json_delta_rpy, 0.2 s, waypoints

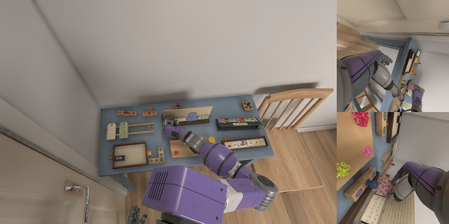R 211 -555 74, 36 -84 -41, 92 39 2, 18, tips 14 23 124, 16 67 125, 7 44 65, -10 42 58. L 211 -111 64, 1 -99 14, -58 11 81, 96, tips 15 12 123, 21 -106 124, 4 -106 125, -13 -107 122. Base. Camera 89 -126 979, 14 -46 -88, -96 -29 0

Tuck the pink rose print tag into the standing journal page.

{"right": {"position": {"x": 0.0, "y": 0.2, "z": 0.0}, "rotation": {"roll": 0.0, "pitch": 0.0, "yaw": 0.1}, "grip": 0.37, "thumb": {"thumb_x": 0.0, "thumb_y": -12.0, "thumb_z": 0.0}, "index": {"index_x": -1.0, "index_y": 16.0, "index_z": 0.0}, "middle": {"middle_x": 0.0, "middle_y": -1.0, "middle_z": 8.0}, "ring": {"ring_x": 0.0, "ring_y": -2.0, "ring_z": 7.0}}, "left": {"position": {"x": -0.1, "y": 0.0, "z": -0.2}}, "base": {"forward": -0.1, "left": -0.1, "turn_left": 0.0}}
